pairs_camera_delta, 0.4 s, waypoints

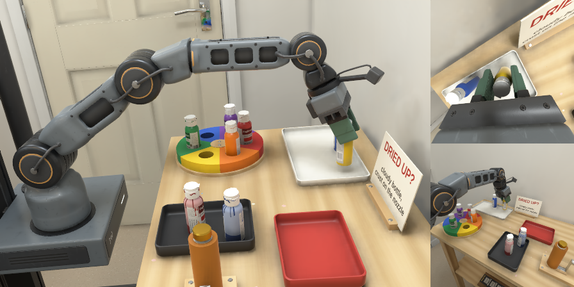R 273 -24 918, 50 84 23, -35 43 -83, 33. Base. Camera 492, -9 -90 -43

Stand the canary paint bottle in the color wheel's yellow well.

position x=-123 y=-74 z=-3 rotation rx=+0.2 ry=+0.0 rz=+0.1 grip=-5 | base forward=+0 left=+0 turn_left=+0.0
